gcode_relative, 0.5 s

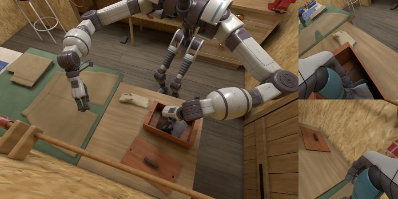R 877 -148 949, 14 15 -98, 66 73 20, 44, tips 21 26 153, 30 90 154, 6 91 154. L 632 300 879, -6 22 -97, -19 96 22, 0, tips 20 -46 154, 29 -63 155, 5 -61 153. Camera 974 356 1690, -40 -27 -88, -59 81 2

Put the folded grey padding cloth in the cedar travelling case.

T2 G91 G1 X0.9 Y-10.5 Z-10.5 A2.7 B0.8 C0.1 S0.0
